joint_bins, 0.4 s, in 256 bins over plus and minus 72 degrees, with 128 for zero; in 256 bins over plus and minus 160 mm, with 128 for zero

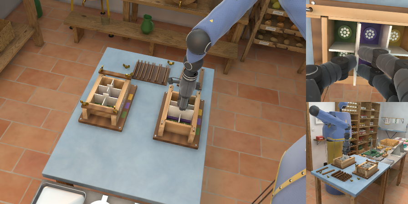R joints 113 45 -126 127 -67 1 -119, 602 -259 126, 0 -2 -100, 28 -96 2, 0, tips 0 -11 177, 15 10 178, -15 10 178. Torso joints 775. Base. Camera 413 602 1108, 24 -62 -75, -89 -45 9

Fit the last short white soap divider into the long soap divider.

125 128 127 127 129 125 127 0 128 128 128 128 128 128 128 128 128 128 128 128 128
